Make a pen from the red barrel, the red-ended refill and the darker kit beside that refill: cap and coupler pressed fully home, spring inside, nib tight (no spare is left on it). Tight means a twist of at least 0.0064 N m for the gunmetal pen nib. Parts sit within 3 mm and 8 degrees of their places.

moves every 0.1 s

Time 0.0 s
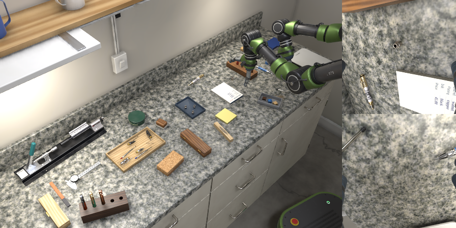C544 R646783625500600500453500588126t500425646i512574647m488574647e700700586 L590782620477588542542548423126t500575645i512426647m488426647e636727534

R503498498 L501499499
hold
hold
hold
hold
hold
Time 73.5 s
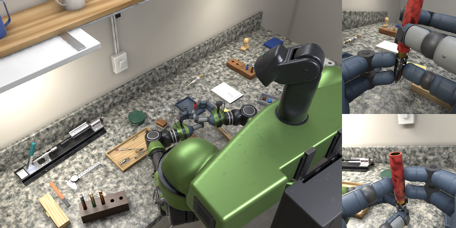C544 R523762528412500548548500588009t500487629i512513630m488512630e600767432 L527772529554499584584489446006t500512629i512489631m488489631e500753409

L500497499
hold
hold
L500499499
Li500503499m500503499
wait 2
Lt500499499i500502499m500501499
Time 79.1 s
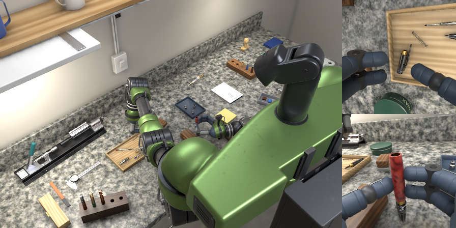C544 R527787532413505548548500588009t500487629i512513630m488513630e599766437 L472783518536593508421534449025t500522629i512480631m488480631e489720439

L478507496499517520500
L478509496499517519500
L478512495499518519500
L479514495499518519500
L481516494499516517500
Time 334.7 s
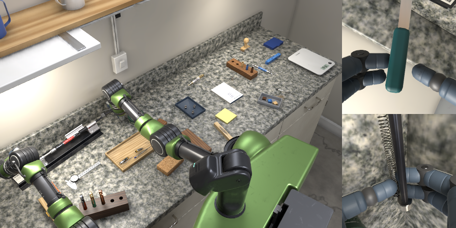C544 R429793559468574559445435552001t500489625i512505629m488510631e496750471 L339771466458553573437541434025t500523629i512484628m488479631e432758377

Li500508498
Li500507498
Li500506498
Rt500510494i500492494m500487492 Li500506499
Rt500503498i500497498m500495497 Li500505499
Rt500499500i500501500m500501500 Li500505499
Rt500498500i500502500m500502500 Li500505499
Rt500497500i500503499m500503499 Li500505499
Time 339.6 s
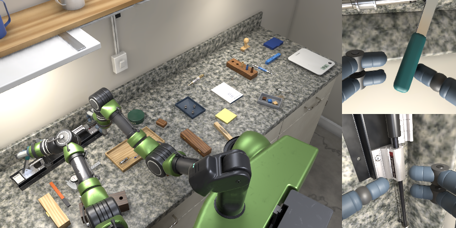C544 R412783527451573548447431550021t500481629i512519631m488519631e492763458 L354773480433557547432479429028t500523629i512479630m488479631e447751391

L505505502500500500500t500498500
Lt500497500
L504505501t500496500
hold
Lt500494499
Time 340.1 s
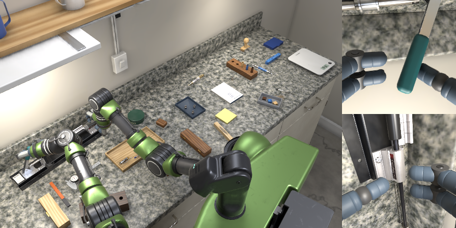C544 R411783526450573548447431550021t500481629i512519631m488519631e492763457 L354773481433557547433479429031t500526631i512479630m488479631e447750392

L503504501t500493499
hold
Lt500492498
Lt500492498
hold
Lt500493497
R501500500 Lt500493497
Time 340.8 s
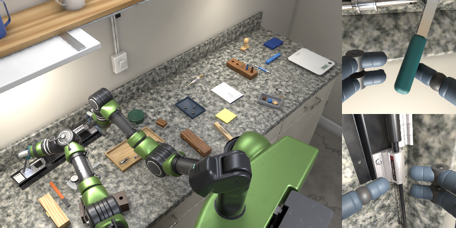C544 R411783526450573548447431550021t500481629i512519631m488519631e492763457 L354773481433557547433479429028t500523630i512479630m488479631e447750392

R501500501
hold
Lt500494498
R501499500
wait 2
L503503499t500495498
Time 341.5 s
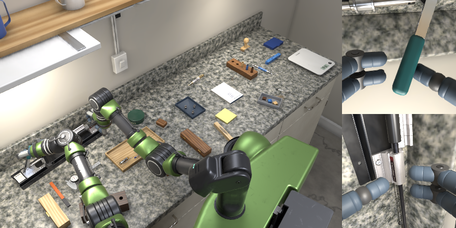C544 R411783527450573548447431550021t500481629i512519631m488519631e492763458 L354773481433557547433479429026t500522629i512479630m488479631e447750392

L504502497
L506499493t500495499
L509495489
L514490485t500496499
L518484483502500498500
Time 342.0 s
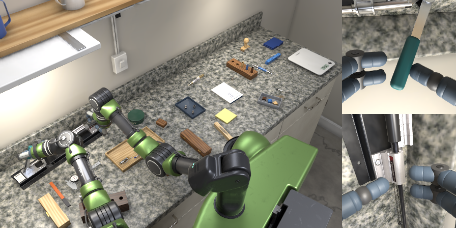C544 R411784527450573548447431550021t500481629i512519631m488519631e492763458 L357772478433558547432479429024t500520629i512479630m488479631e448756390

L518482480505499496500
L514482477509498492500t500500499
R497499495 L509484475512497489500t500503501
R493500491 L505485473515496486500t500504501
R486500485 L504485473517496485500
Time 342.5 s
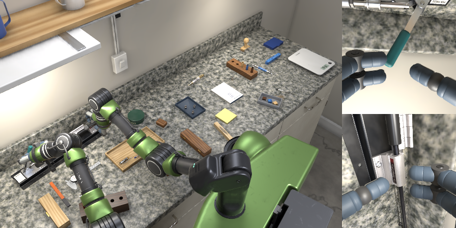C544 R410784526450573547447431550021t500481629i512519631m488519631e491763457 L361766470439559553433497425025t500521629i512479630m488479631e449765385

R480501479 L503486472518496484500
R475501474 L504485473518497484500t500501500
R472501471 L504486472518497483500
R470502469 L504485474518497484500
R470502470 L503487475516497485500
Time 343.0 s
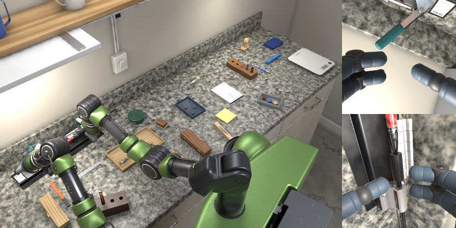C544 R400785516450573548447431550021t500481629i512519631m488519631e487761453 L362761460449557564440530426026t500522629i512479630m488479631e445770379

R471502471 L503489480513497487500
R472503472 L502491484510498490500
R474504477 L502494490
R476505481
R482505487
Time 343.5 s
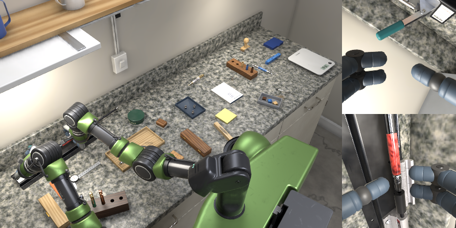C544 R390786508451573548447431550021t500481629i512519631m488519631e481756448 L363758456453555569445543428026t500522629i512479630m488479631e443771376

R487505491
R493502495
hold
hold
hold
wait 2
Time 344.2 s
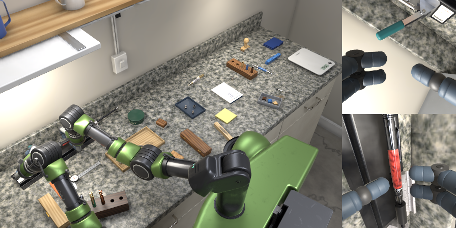C544 R386787506450573548447431550021t500481629i512519631m488519631e479753447 L363758455453555569445543428026t500522629i512479630m488479631e442771376

hold
hold
L501499498
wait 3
R501502500
R501505502t500503499i500498499m500498499
R500508504500499500500t500501500i500498500m500498500
R499509506t500504498i500497499m500497499
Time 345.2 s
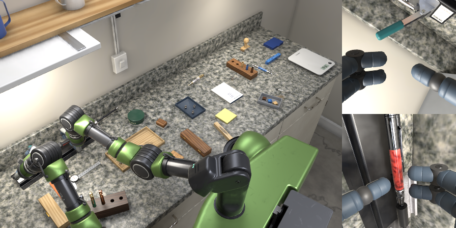C544 R386789507450573547447431550018t500482629i512517630m488518630e479753447 L363758455453555569445544428026t500522629i512479630m488479631e442771375

R497510506t500500501i500499500m500499500
R496509506
R496508505
R497506504t500499500
R498503502
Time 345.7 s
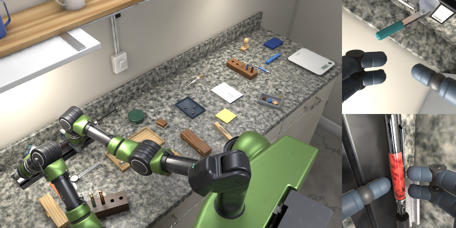C544 R384793509450573547447431550018t500482630i512517630m488517630e478748449 L363758455453555569445543428026t500522629i512479630m488479631e442771375

hold
hold
hold
hold
Rt500504500i500496500m500497500
Rt500505500m500496500
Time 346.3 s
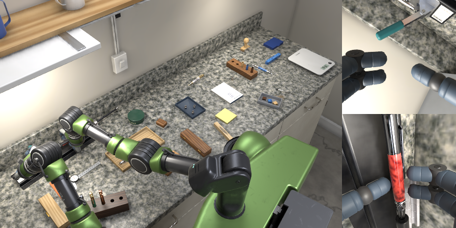C544 R383793510450573547447431550017t500483629i512516630m488516630e477747449 L363758455453555569445543428026t500522629i512479630m488479631e442771375

Ri500495500
Rt500499500i500495500m500496500
Rt500499500i500501500m500496501
Ri500501500m500496501
Rt500502499i500498499m500500499
Rt500507496i500494498m500497497 L501499499
Rt500509495i500493497m500495496
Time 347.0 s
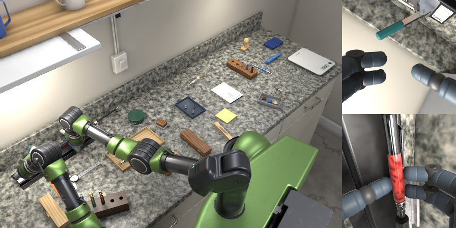C544 R383793510450573547447431550010t500485629i512512630m488512630e477747449 L363758455453555569445544428026t500522629i512479630m488479631e442771375

hold
hold
Rt500506497
hold
hold
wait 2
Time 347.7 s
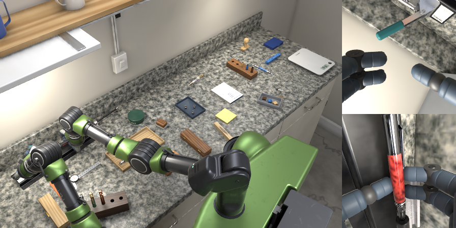C544 R383793510450573547447431550008t500486629i512512630m488511630e477747449 L363758455453555569445543428026t500522629i512479630m488479631e442771375

R503497497
hold
hold
R503497497t500507496i500493497m500494497
Rt500508495
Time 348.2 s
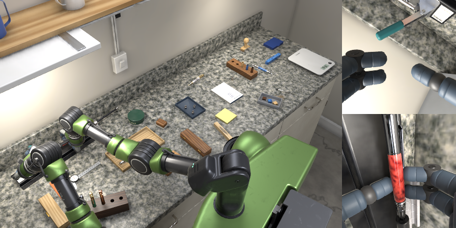C544 R383793510450573547447431550008t500486629i512512630m488511630e478748449 L363758455453555569445543428026t500522629i512479630m488479631e443771375

Rt500509494i500492496m500493496
hold
Rt500510495i500492496m500492496
R503497498
R504498499
R506498501500499500500
R507497502500498501500
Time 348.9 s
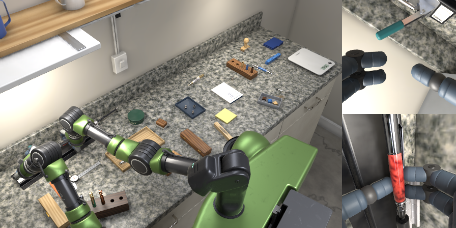C544 R384793510450573547447431549007t500487629i512511630m488511630e478748449 L363758455453555569446544428026t500522629i512479630m488479631e443771375

R508495502497497503500
R507494502494496506500
R506492500491496509500
R504490498490495511500
R501490493491495511500
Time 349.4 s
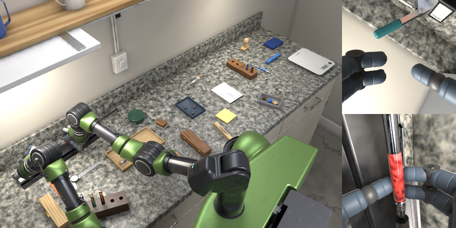C544 R385791510441571538451431553005t500488628i512510630m488510630e481753451 L363758455453555569446544428026t500522629i512479630m488479631e442771375

R496491488492495510500
R492494483493494509500i500494498m500494497
R490495482493494508500t500505497i500496499
R489495481493493507500i500496499m500495498
R489494480493493507500t500505498m500495499
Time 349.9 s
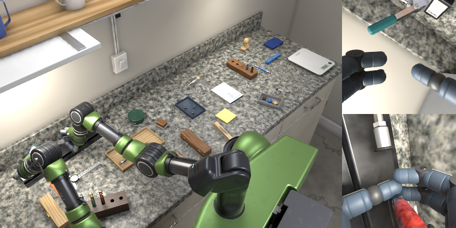C544 R380789503430567526454431555000t500495625i512503627m488505628e483756452 L363758455453555569445544428026t500522629i512479630m488479631e442771375

R490494479493492507500t500505498i500497499
R490494479493491507500t500505498i500496499
R490494479492490508500t500506497m500495498
R490494479491489508500i500495498
R491494480491489509500t500504498i500495499m500497499
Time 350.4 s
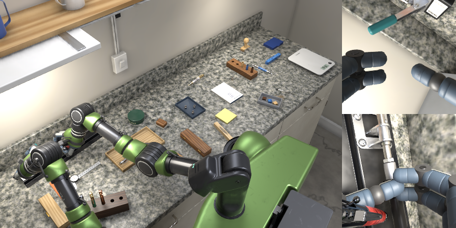C544 R376787495422561511454432557000t500497625i512503628m488502628e483755452 L363758455453555569445544428026t500522629i512479630m488479631e443771375

R492493482491489510500t500505498i500494498m500496499
R494494485491491510500m500496498
R497495490t500506497i500494497m500495498
Rt500507496
Rt500506496
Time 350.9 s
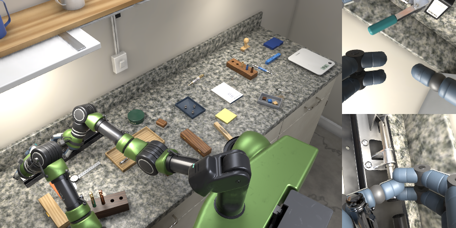C544 R373785491416554498455432559000t500497626i512502629m488501629e484755454 L363758455453555569445543428026t500522629i512479630m488479631e442771375

Rt500504498i500496498m500497498 L501499499
Rt500500501i500499500m500501500
Rt500497502i500501501m500502501
Ri500501501m500502501
hold
hold
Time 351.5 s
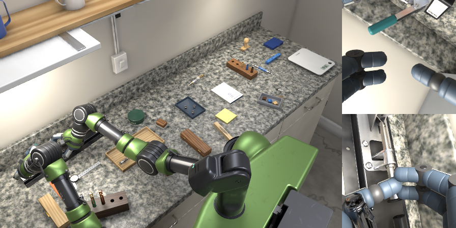C544 R373786491416554498455432559000t500494628i512503630m488504630e484755454 L363758455453555569445543428026t500522629i512479630m488479631e443771375

R502499498t500501500
R502499498501499500500
R504500496501497499500m500499500
R505501495502495499500
R506501494502493499500
R507502493503492498500
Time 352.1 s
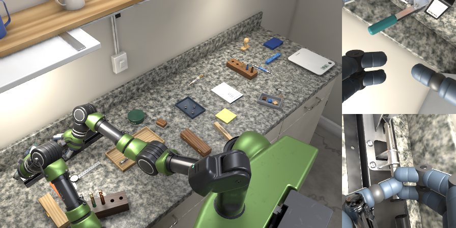C544 R374786490416554495453432556000t500495628i512504630m488503630e484755454 L363758455453555569445543428026t500522629i512479630m488479631e443771375

R507502492503491498500i500499500
R507502491503491498500
R508502491503490498500
R508503491503490498500i500499499
R509503492504490497500
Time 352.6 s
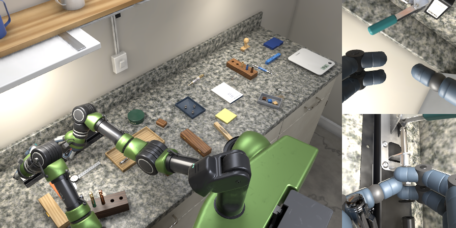C544 R376787487418557488445431548000t500495628i512503631m488503630e483754454 L363758455453555569445543428026t500522629i512479630m488479631e443771375

R509504492504490497500
R509504493504491496500
R509504493504491496500
R509504493504491496500
R509504494504491496500
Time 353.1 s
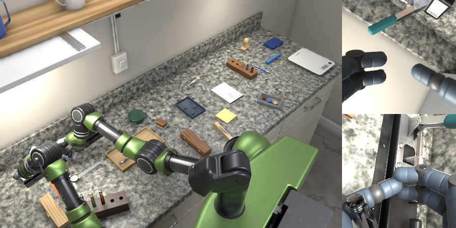C544 R379789484424561480436432535000t500495628i512503630m488503630e483753454 L363758455453555569445543428026t500522629i512479630m488479631e443771375

R509504494504491496500
R508503494504491496500
R509504493504490496500
R509504494504490496500
R509504494504491496500
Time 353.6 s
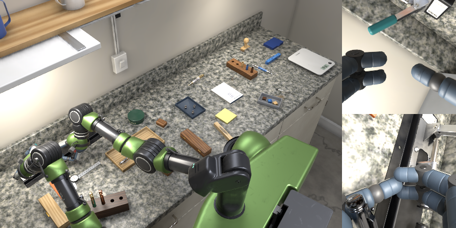C544 R382792482430566474429434523000t500495628i512503630m488503630e481751453 L363758455453555569445543428026t500522629i512479630m488479631e443771375

R509505495504491496500
R510505495504492496500
R510505496504492495500
R510505496505492495500
R510505497505492494500
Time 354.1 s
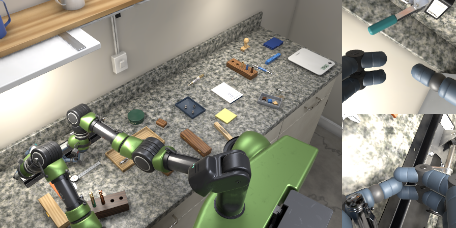C544 R385794481436571470423437513000t500495628i512503630m488503630e480749453 L363758455453555569445543428026t500522629i512479630m488479631e443771375

R511505497505492494500
R511505497505492494500
R511505496505492495500
R510505497505493495500
R509504497505494496500
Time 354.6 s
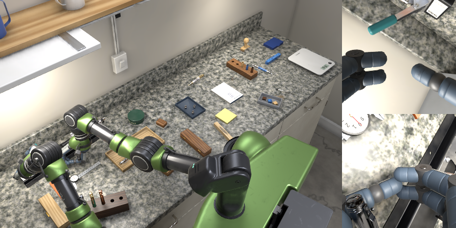C544 R389797480446578469418443499000t500495628i512503630m488503630e479747452 L363758455453555569445543428026t500522629i512479630m488479631e443771375

R508504497504495496500
R507502498503496497500
R506502498502497498500
hold
hold
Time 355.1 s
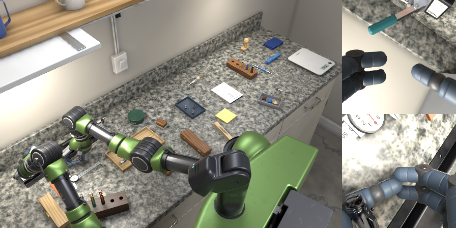C544 R391798480451581469416446492000t500495628i512503630m488503630e478747451 L363758455453555569445543428026t500522629i512479630m488479631e443771375

hold
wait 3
R502499499
hold
hold
hold
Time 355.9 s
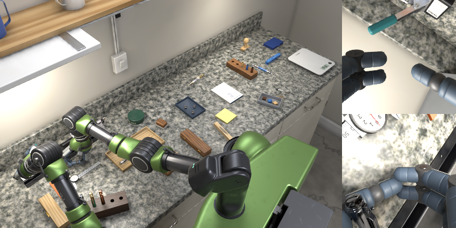C544 R391798480451581469416446492000t500495628i512503630m488503630e478747451 L363758455453555569445543428026t500522629i512479630m488479631e443771375

R502499499
hold
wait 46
R503499499500499499500
R503499498501498499500
R504499498501497499500
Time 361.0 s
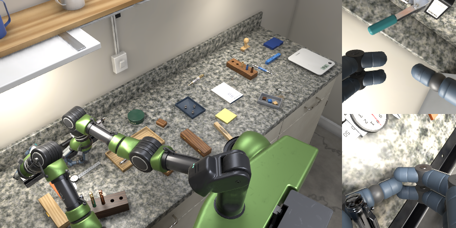C544 R391799480452582469416447492000t500495628i512503630m488503630e478746451 L363758455453555569445543428026t500522629i512479630m488479631e443771375

R504499497502496498500
R505499497502494498500
R506499497503493497500
R507500497503492497500
R507500497504492496500
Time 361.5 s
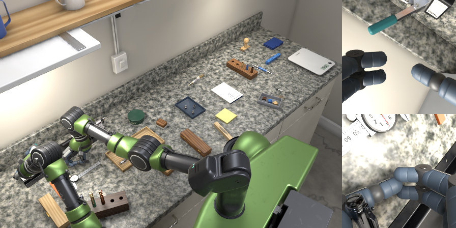C544 R393799480457584468415450484000t500495628i512503630m488503630e477744451 L363758455453555569445543428026t500522629i512479630m488479631e443771375

R508500497504491496500
R508500497504491496500
R508500497504491496500
R508500497504491496500
R507499497505492497500
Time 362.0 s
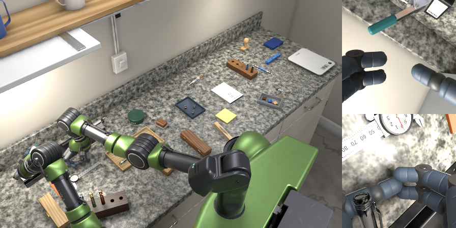C544 R395800479465588467415455471000t500495628i512503630m488503630e475740450 L363758455453555569445543428026t500522629i512479630m488479631e443771375

R508500497506492496500
R508500498506493496500
R508500498506493496500
R507500499507493496500
R508501499507493496500
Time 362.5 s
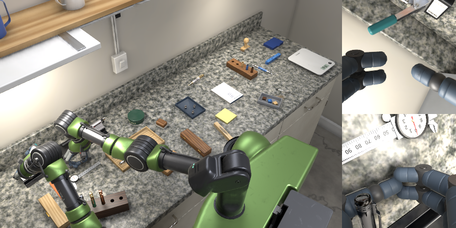C544 R397800479473592471416463460000t500495628i512503630m488503630e474741447 L363758455453555569445544428026t500522629i512479630m488479631e443771375

R507500499507493496500
R507500498507493497500
R507500498507493497500
R508501499507493496500
R507500500508494496500
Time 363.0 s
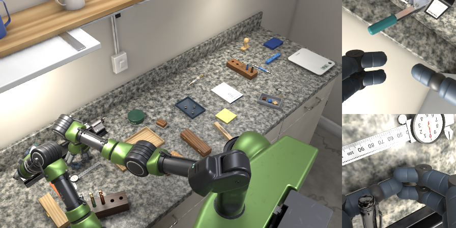C544 R399801479480595477419471449000t500495628i512503630m488503630e474745445 L363758455453555569445544428026t500522629i512479630m488479631e443771375

R507500500508495496500
R506501500509495496500
R506500500509496496500
R505500501509496497500
R505500501509496497500
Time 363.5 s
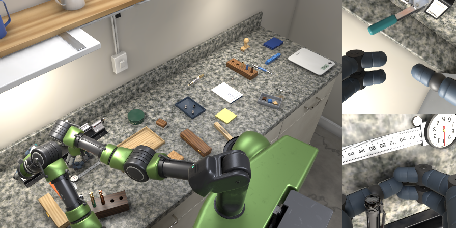C544 R401801480486598486421480442000t500495628i512503630m488503630e474748441 L363758455453555569445544428026t500522629i512479630m488479631e443771375

R505501501509496497500
R505501501509496497500
R505500501508497497500
R505500501507498497500t500502499i500499499m500499499
R504500501505498498500t500504498i500497498m500497498
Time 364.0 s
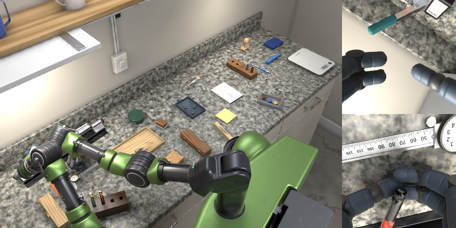C544 R402802481491600497424491436000t500495628i512503630m488503630e474752438 L363758455453555569445544428026t500522629i512479630m488479631e443771375

R503500500504499499500t500503499i500498499
Rt500502499m500498499
hold
hold
hold
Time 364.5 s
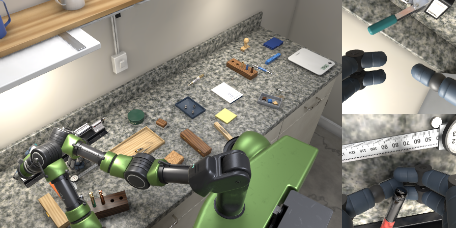C544 R402802481492600501424494435000t500496628i512503630m488503630e474753437 L363758455453555569445544428026t500522629i512479630m488479631e443771375

Rt500499500i500500499m500500499
Rt500493501i500507500m500507500
Rt500486501i500514500m500514500
Rt500485501i500514500m500514500
Rt500486501i500511501m500511501
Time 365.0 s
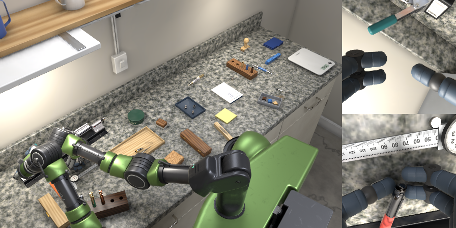C544 R402802481492600501424494435012t500485629i512514630m488514630e474753437 L363758455453555569445544428026t500522629i512479630m488479631e443771375

Rt500490501
Rt500492501
hold
Ri500501500m500501500
hold
Rt500499502
hold
Rt500500502
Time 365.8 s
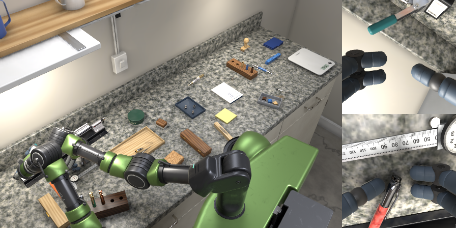C544 R402802481492600501424495435027t500476629i512520631m488520631e474753437 L363758455453555569445544428026t500522629i512479630m488479631e442771375

Rt500500502
Rt500501502
R502500500t500501501
R501498501499500501500
R500494504499501502500t500501500
R500489507498501504500
R497481511498503506500
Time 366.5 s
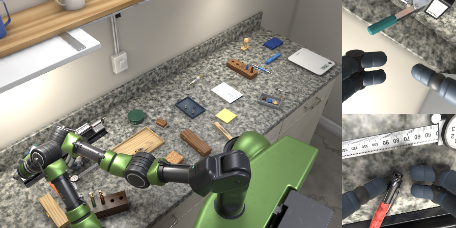C544 R402800482491600500424493435025t500478630i512520631m488520631e474752438 L363758455453555569446544428026t500522629i512479630m488479631e442771375

R492474513498505509500
R485467515498509512500t500501499
R477461515499512515500
R473458515499515517500
R471457515499517517500
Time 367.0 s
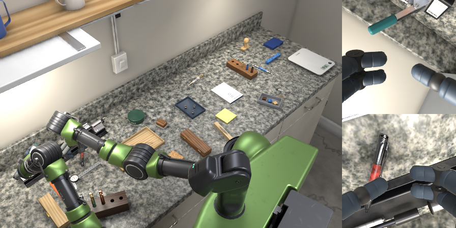C544 R395788488475597500419479445024t500479629i512520631m488520631e473744443 L363758455453555569445544428026t500522629i512479630m488479631e443771375

R474460514499519517500
R476464513499520517500
R480470511498521516500
R484476510498522515500
R487481509497522514500
